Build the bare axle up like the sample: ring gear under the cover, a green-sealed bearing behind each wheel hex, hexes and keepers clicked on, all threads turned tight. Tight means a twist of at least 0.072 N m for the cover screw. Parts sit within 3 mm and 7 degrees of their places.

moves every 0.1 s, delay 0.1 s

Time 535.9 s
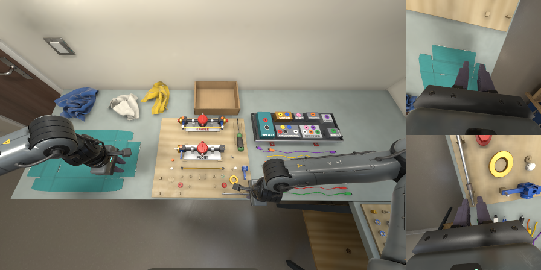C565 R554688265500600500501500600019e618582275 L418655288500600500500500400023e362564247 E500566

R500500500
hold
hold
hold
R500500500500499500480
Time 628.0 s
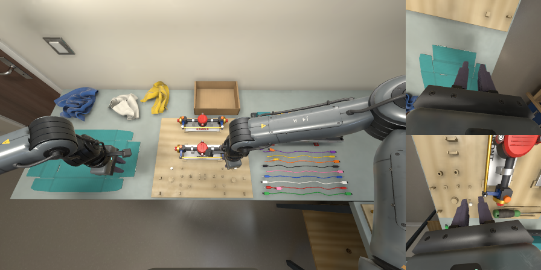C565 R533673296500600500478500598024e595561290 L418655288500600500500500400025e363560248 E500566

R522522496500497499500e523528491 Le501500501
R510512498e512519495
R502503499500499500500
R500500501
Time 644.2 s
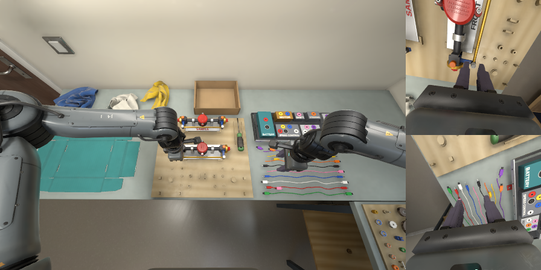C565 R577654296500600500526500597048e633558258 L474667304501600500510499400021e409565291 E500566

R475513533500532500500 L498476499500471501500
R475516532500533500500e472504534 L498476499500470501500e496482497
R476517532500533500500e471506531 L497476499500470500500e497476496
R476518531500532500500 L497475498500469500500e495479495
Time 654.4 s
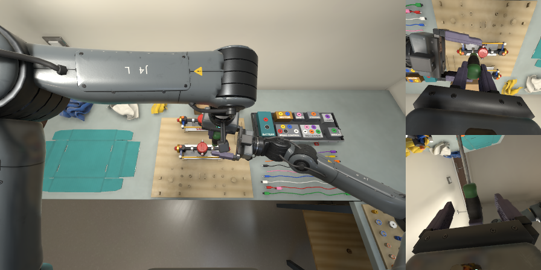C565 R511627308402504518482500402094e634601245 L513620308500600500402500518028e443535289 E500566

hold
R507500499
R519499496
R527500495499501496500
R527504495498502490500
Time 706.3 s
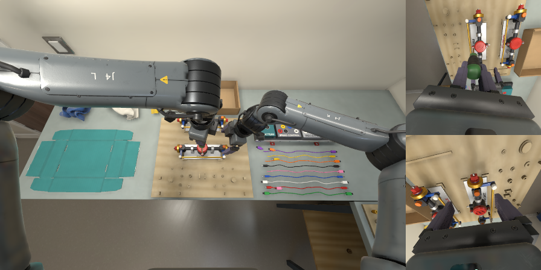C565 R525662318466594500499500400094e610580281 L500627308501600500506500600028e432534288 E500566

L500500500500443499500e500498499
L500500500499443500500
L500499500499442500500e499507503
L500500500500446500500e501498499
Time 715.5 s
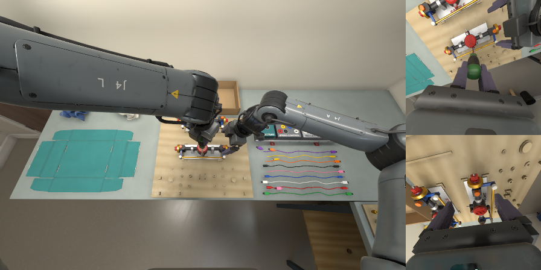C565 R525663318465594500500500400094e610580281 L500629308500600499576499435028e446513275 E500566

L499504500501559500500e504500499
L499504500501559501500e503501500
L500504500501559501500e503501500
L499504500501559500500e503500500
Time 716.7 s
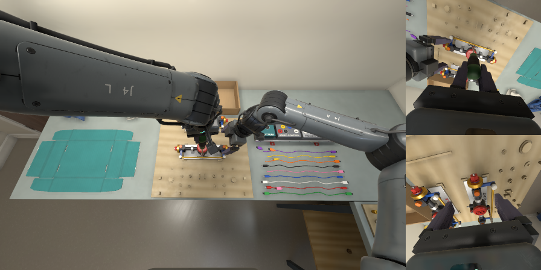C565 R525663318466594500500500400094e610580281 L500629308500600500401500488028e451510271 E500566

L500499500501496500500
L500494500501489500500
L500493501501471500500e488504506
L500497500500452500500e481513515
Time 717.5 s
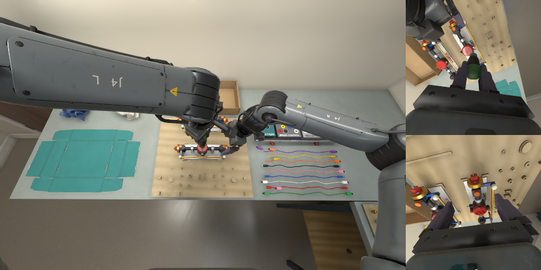C565 R525662318466594500499500400094e610580281 L500627308500600500455500411028e441517278 E500566

L500500500500442500500
L500500500500443500500e491512508
L500501500500443500500
L500500500500442500500
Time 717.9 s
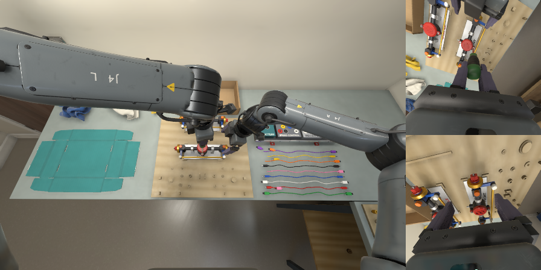C565 R525662318466594500499500400094e610580281 L500627308500600500541500409028e437523283 E500566

L500500500500443500500e493512508
L500501500500443500500
L501501499500442500500
L501500499500443500500e496510505
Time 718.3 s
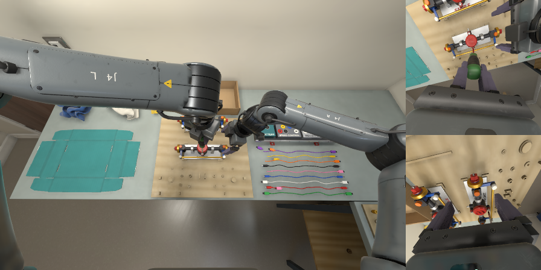C565 R525663318466594500499500400094e610580281 L500627308500600500597500474028e434530286 E500566

L500500500500443500500e498505502
L500500500500442500500
L500500500500442500500
L500500500500443500500e497511505
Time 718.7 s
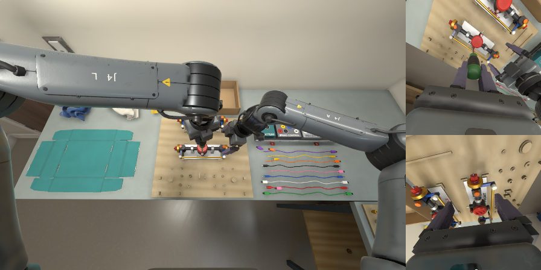C565 R525662318466594500500500400094e610580281 L500627308501600500587499550028e433532287 E500566

L500500500500443500500e499505502
L500500500500442500500e501497499
L500501500499442500500e500497499
L500500500500443500500e500499500
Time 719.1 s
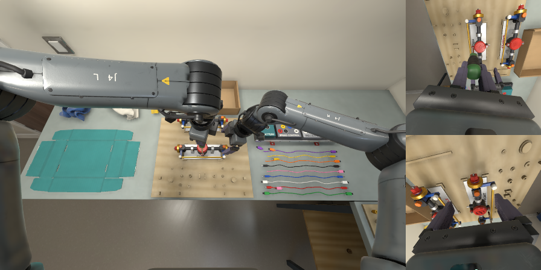C565 R525662318465594500499500400094e610580281 L500627308500600501506499600028e432534288 E500566

L500500500500443500500e500501500
L501499500500443500500
L500499500500442500500e500500500
L499500500500446500500e500497499
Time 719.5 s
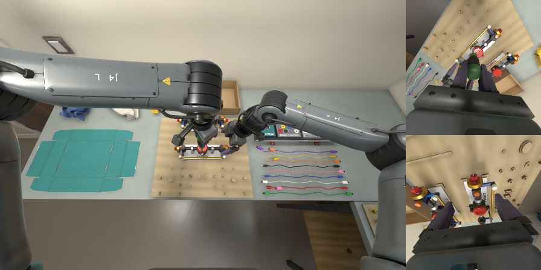C565 R525662318466594500500500400094e610580281 L500627308500600500426500568028e432535289 E500566

L500500500500467500500
hold
hold
L500500500500500500500
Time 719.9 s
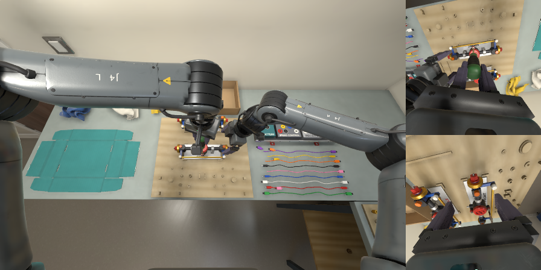C565 R525662318466594500499500400094e610580281 L500627308500600500406500533028e432535289 E500566

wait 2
L499504500
L499507500500504500500
L500505500500525500500
L500505500500547500500e503491496
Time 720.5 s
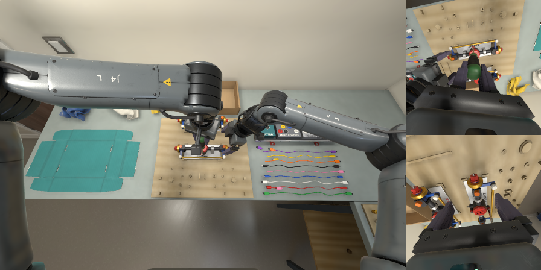C565 R525662318465594500499500400094e610580281 L500628308500600500409500540028e432535289 E500566

L500505499501557500500e504487494
L500505499501559500500e505487494
L500505499501559500500e506489495
L500505499501559500500e506488494
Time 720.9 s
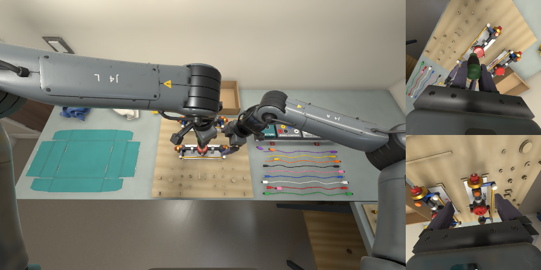C565 R525662318465594500499500400094e610580281 L500628308501600500460500591028e434531287 E500566

L499505499501559500500e507488494
L499505499501559500500e508488493
L500505500501559501500e510488493
L500505500501559501500e511488493
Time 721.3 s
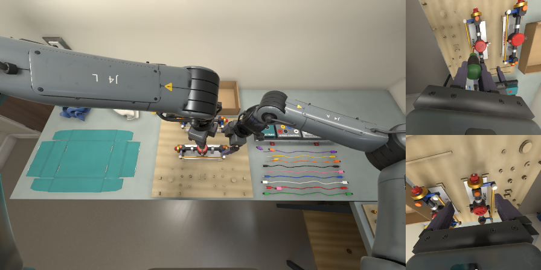C565 R525663318465594500499500400094e610580281 L500628308501600499556500583028e437523283 E500566

L499505500501559500500e510488492
L499505500501559500500e510488491
L499505499502559500500e511488491
L500505499501559500500e512488490
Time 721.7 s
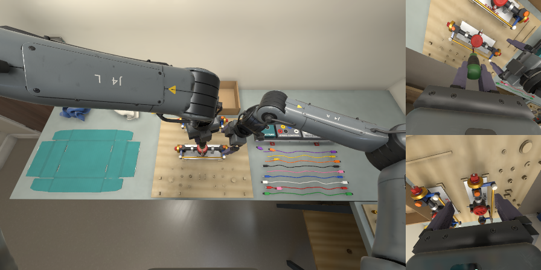C565 R525663318466594500500500400094e610580281 L500628308500600499600500508028e442517279 E500566

L500505499501559500500e513489490
L500505499501559500500e514489490
L499505499501559500500e514490490
L499505500501559500500e508496495
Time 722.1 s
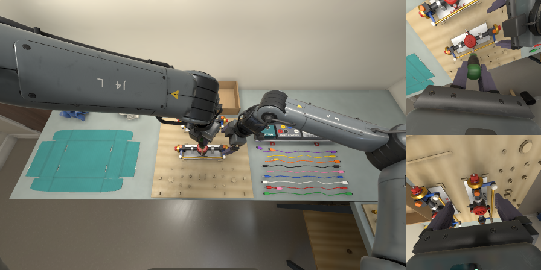C565 R525662318465594500499500400094e610580281 L500629308500600499569499427028e447512274 E500566

L499505499501559500500e504500500
L499505500501559501500e504500500
L499505500501559501500e503501500
L499505500501559500500e503501500
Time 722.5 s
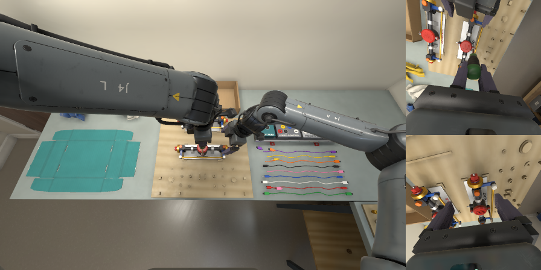C565 R525663318466594500499500400094e610580281 L500629308500600499486499401028e448512273 E500566

L499505500501559500500e503500500
L500505500502559500500e503501501
L500505500502559500500e504500499
L500505501501555500500
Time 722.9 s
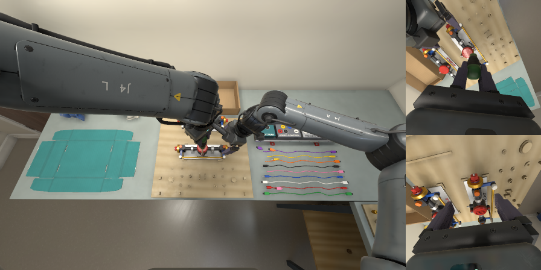C565 R525663318465594500499500400094e610580281 L500629307500600499414499449028e449511273 E500566

L500505501501534500500
hold
L499505499501502499500
L499505499501501499500
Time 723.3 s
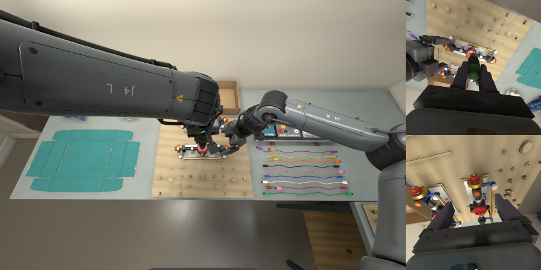C565 R525662318466594500500500400094e610580281 L500628308500600499401499488028e450510271 E500566

hold
L500504500501500500500
L500499500501496500500
L500495500501489500500
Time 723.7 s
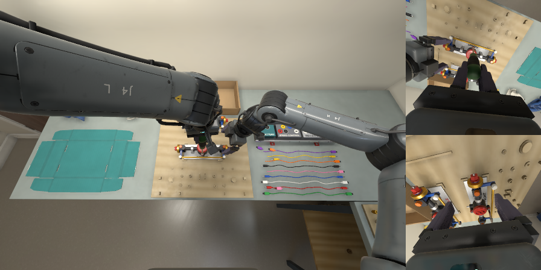C565 R525662318466594500499500400094e610580281 L500628308500600500401500487028e450510271 E500566

L500494500500471500500e488505507
L501497500499452500500e481514516
L500499501500444500500
L500500500500443500500
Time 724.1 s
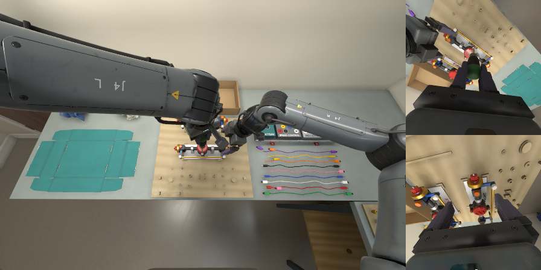C565 R525662318466594500499500400094e610580281 L500627308500600500415500447028e445513274 E500566

L500500500500443500500
L500500500500443500500
L500500500500443500500
L500501500500442500500e492512508
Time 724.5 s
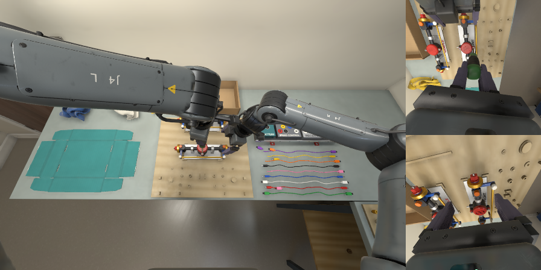C565 R525662318466594500499500400094e610580281 L500627308500600500487500401028e440519280 E500566

L501500500500442500500
L501500500500443500500
L500501500500443500500
L500500500500443500500e494512507
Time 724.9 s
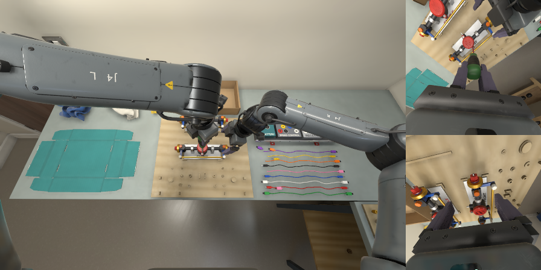C565 R525662318466594500499500400094e610580281 L500627308500600500569500427028e436525284 E500566

L500500500500442500500
L500500500500442500500e496509505
L500501499500443500500e498506503
L500500500500443500500
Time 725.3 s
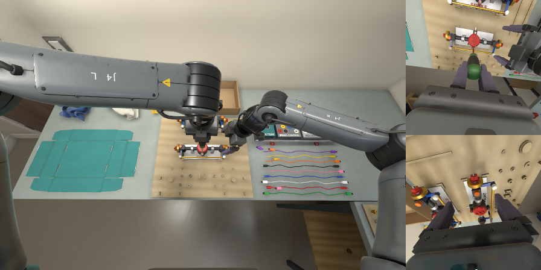C565 R525662318466594500499500400094e610580281 L500627308501600500598499518028e433531287 E500566

L500500500500442500500
L500500500500442500500e498509504
L500500500499443500500e500502501
L500500500500443500500e502497499
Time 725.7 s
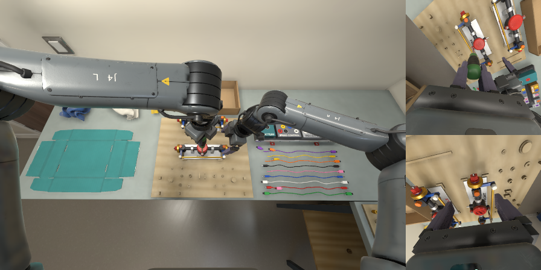C565 R525662318466594500499500400094e610580281 L500627308500600501548499588028e432534289 E500566

L500500500500442500500e500502501
L500500500500442500500e501498499
L500500500500443500500e500499500
L500500500500443500500e500499500
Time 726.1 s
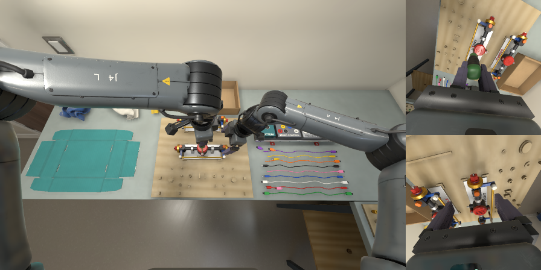C565 R525662318466594500499500400094e610580281 L500627308500600501463499593028e432534288 E500566

L500500500500442499500e500500500
L500499500500446500500
L500499500500467500500
L500500500500489500500
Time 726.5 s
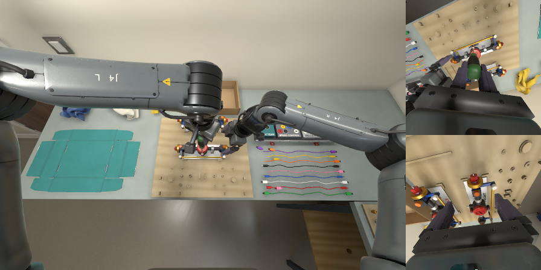C565 R525663318466594500499500400094e610580281 L500627308500600500407500537028e432536289 E500566

hold
hold
L501505500
L501509500500504500500
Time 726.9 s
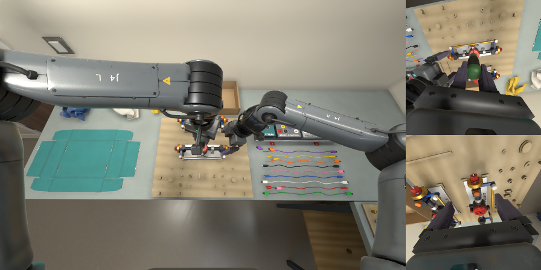C565 R525663318466594500500500400094e610580281 L500628308500600500406500533028e432537290 E500566

L500506499500525500500e502496498
L500504499500547500500e503489495
L500504499500557500500e504488495
L500504499500559500500e505488495
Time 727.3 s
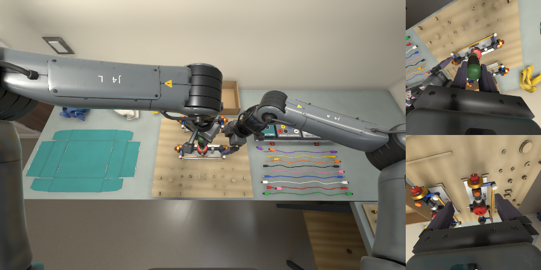C565 R525662318465594500500500400094e610580281 L500629308500600500431500573028e434533288 E500566

L500504499500559500500e505488494
L499504499500559500500e506488494
L499504499501559500500e506488493
L499504499501559500500e507488493
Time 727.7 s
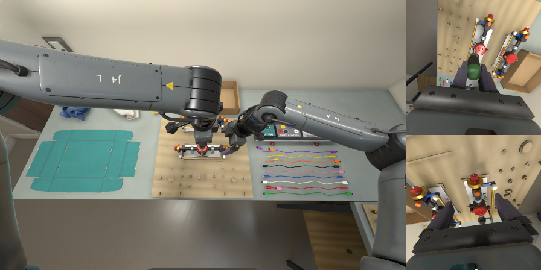C565 R525663318466594500500500400094e610580281 L500629308501600500514500599028e436527285 E500566

L499504500501559500500e509488493
L500504500501559500500e509487492
L500504500501559500500e510487492
L500504500502559500500e510488491
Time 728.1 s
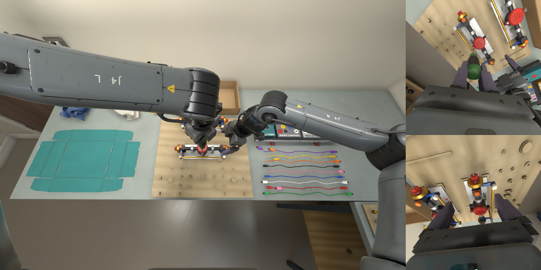C565 R525663318465594500499500400094e610580281 L500629308500600499586500551028e440521281 E500566

L500504500502559500500e510488491
L500504500501560499500e511488491
L499504500501559499500e511488490
L500504499501559500500
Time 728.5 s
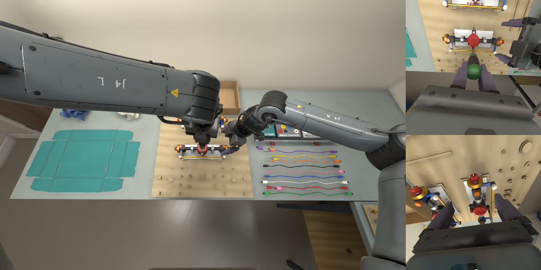C565 R525663318465594500499500400094e610580281 L500629308501600499593499464028e444515277 E500566

L500504499501559500500
L499504500501559500500
L499504500501559500500e507496496
L499504500501559500500e503501500
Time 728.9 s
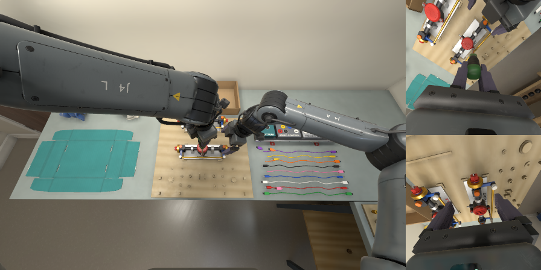C565 R525663318466594500500500400094e610580281 L500629308501600499530499405028e448512273 E500566

L499504500501559500500e501502501
L499504500501559500500e502501500
L499504500501559500500e501502502
L499504501501559500500e500502503
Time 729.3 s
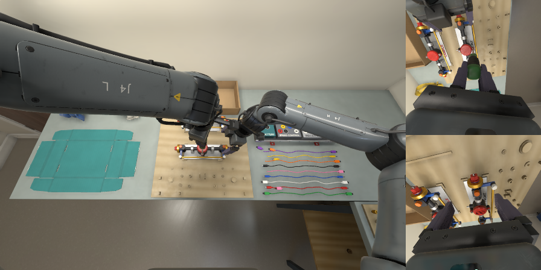C565 R525662318466594500500500400094e610580281 L500629308500600499445499417028e448512273 E500566

L499504501501559500500e503500500
L500504501502555500500
L500504500502534500500
L500504500501512500500
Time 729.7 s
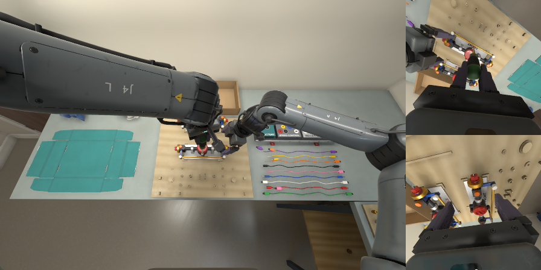C565 R525663318465594500499500400094e610580281 L500629308500600499401499484028e451510272 E500566

hold
hold
L500498500501497499500
L500494500501489499500
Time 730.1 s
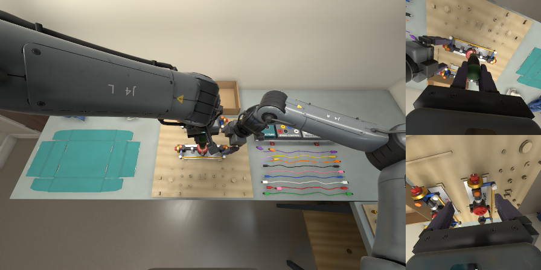C565 R525663318466594500499500400094e610580281 L500629308499600499401499488028e451510271 E500566

L500494501500470500500
L500497500499452500500e481514515
L500499500500444500500
L499500500500443500500
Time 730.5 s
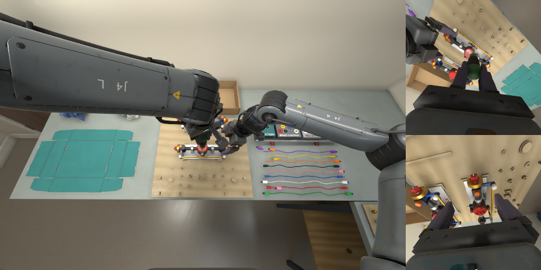C565 R525662318466594500499500400094e610580281 L500627308500600499422500438028e444514276 E500566

L500500500500443500500
L501500500500443500500
L501500500500442500500
L500501500500442500500
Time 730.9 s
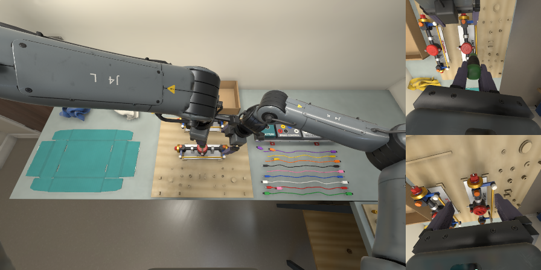C565 R525662318466594500499500400094e610580281 L500627308501600500498500400028e438521281 E500566

L500501500500443500500e492512508
L500500500500443500500
L500500500500442500500
L500501500500443500500
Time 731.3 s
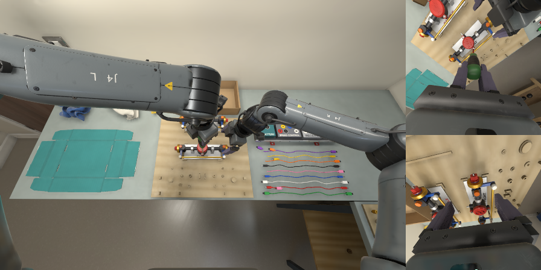C565 R525662318466594500499500400094e610580281 L500627308501600500576500436028e435527285 E500566

L500501500500443500500e496511506
L500500500500443500500e498506503
L500500500500443500500
L500500499500442500500e497510505
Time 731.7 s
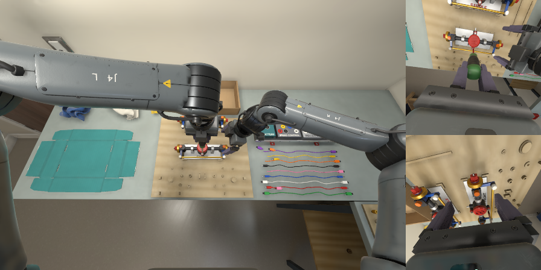C565 R525662318466594500499500400094e610580281 L500627308500600501598499518028e433532287 E500566

L500500499500442500500
L500500500500443500500e498508504
L500501500499443500500e500504502
L500500500500443500500e502497499
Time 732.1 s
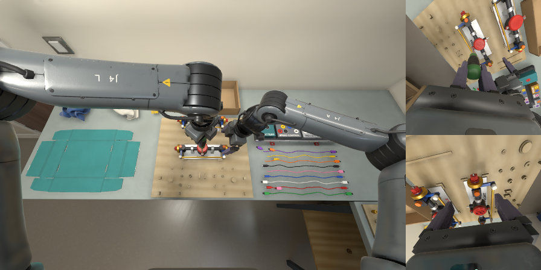C565 R525663318466594500499500400094e610580281 L500628308500600501548499588028e432535289 E500566

L500500500500442500500e500500500
L500500500500442500500e500499499
L500500500500442500500e500500500
L500499500500443500500e500499500
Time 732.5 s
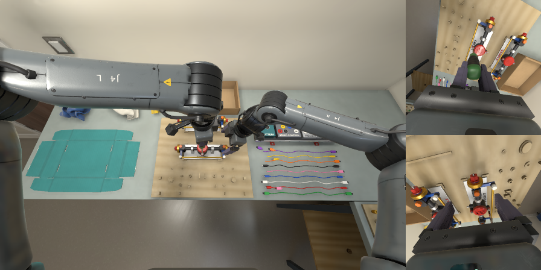C565 R525662318466594500500500400094e610580281 L500628308499600500462499593028e433535289 E500566

L501499500500443499500e500500500
L500500500500447500500
L500500500500467500500
L500500500500488500500
